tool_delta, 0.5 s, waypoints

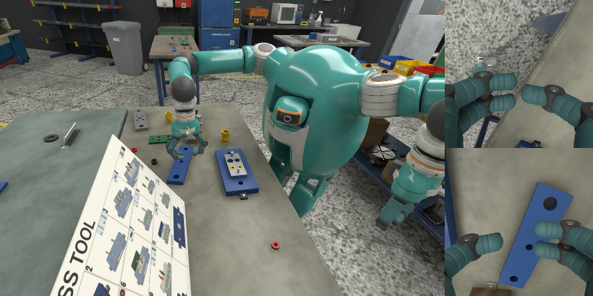R -100 467 616, 0 100 0, -94 0 -33, 29, tips 0 -24 130, 12 22 131, -12 22 131. L 346 376 294, 0 100 1, -81 0 -59, 3, tips 0 11 129, 12 -10 131, -12 -10 131. Base. Camera 553, 2 57 82, 100 -3 0

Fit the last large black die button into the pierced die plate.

R387609540500499500499t500500500i500500500m500500500 L500500500500500500501t500500500i500500500m500500500 B500500500
